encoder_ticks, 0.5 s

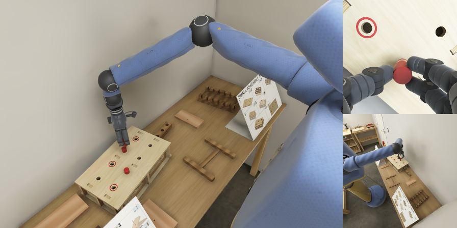R joints 97 5 -113 77 -69 14 14, 826 107 191, -5 2 -100, -85 52 5, 15, tips 0 -19 176, 15 19 178, -15 18 178. Torso joints 844. Base. Camera 45 472 1083, 56 -49 -67, -70 -72 -5
3156,2109,763,2929,1258,2213,2210,15,0,-19,176,15,19,178,-15,18,178,844,0,0,2048

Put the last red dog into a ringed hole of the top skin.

3133,2009,778,2848,1246,2219,2234,0,0,-10,172,15,12,175,-15,11,175,847,0,0,2048
